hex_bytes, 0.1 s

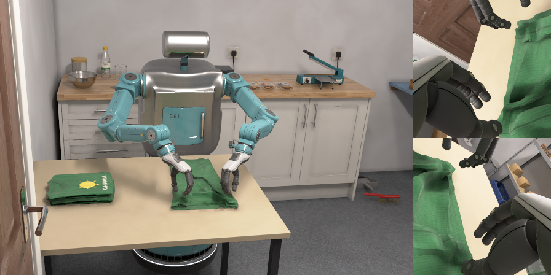R -54 794 1567, 2 99 -14, 80 -10 -59, 35, tips 15 22 125, 21 72 126, 4 72 125. L 128 791 1585, 5 98 -18, 61 11 78, 30, tips 15 -24 125, 21 -69 126, 4 -69 125. Base. Camera 856, 2 35 94, 100 -5 0

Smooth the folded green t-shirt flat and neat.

81181980C803817830A288008008008008008008008008007F583F7F7800800800AFE800800800800800800800800800800800800
